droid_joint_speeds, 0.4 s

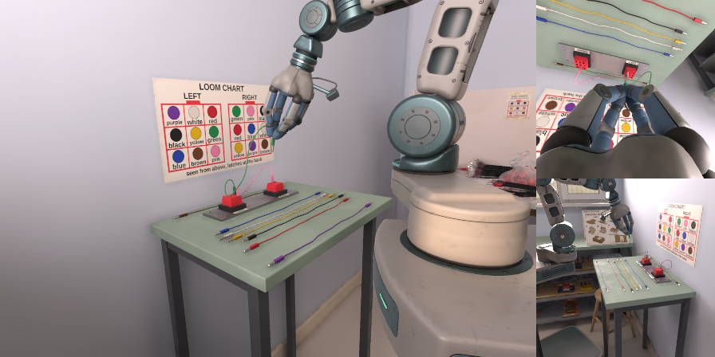R joints 87 -57 -21 125 -9 51 -52, 381 -296 1080, 42 -12 -90, 79 53 30, 1, tips 0 -8 159, 8 0 160, 0 12 161, -11 0 161. Torso joints 578. Base. Camera 239 434 1120, 22 -95 -22, -98 -22 -4

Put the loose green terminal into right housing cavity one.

[0.21, 0.68, 1.11, -1.07, -1.00, 0.25, -0.69, 1.00, 0.000, 0.000, 0.000, 0.000, 0.000, 0.000, 0.000, 0.000, 0.000, 0.000, 0.000, 0.000, 0.000, 0.000, 0.000, 0.000]
